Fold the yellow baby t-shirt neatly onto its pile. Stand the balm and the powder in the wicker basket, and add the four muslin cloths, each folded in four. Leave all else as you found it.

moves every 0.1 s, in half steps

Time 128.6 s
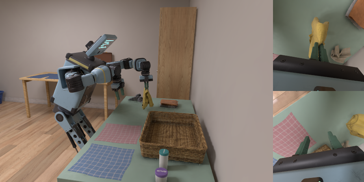C514 R471600609518596522542472587059e405561544 L523601666508600499599492507004e479552733

hold
hold
hold
hold
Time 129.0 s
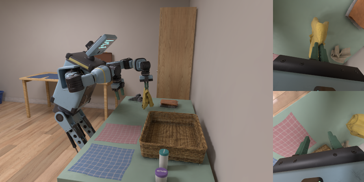C514 R471600609518596522542472586059e405561544 L523601666508600499599492507004e479552733

hold
hold
hold
hold
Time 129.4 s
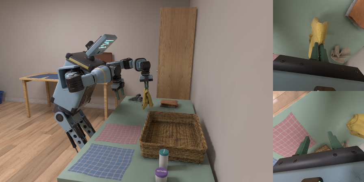C514 R471600609518596522542472586059e405561544 L523601666508600499599492508004e479552733

hold
hold
hold
hold
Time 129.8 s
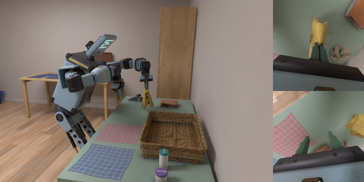C514 R471600609518596522542472587059e405561544 L523601666508600499599492508004e479552733

hold
hold
hold
hold
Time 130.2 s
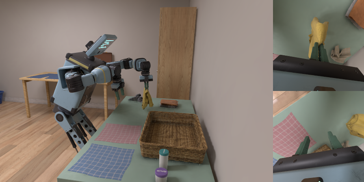C514 R471600609518596522542472587059e405561544 L523601666508600499599492508004e479552733

hold
hold
hold
hold
B505501500
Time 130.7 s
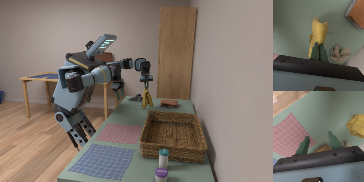C514 R471600609518596522542472587059e405561544 L523601666508600499599492507004e479552733

B518504500
B534507500
B546510499
L510508500 B553512499
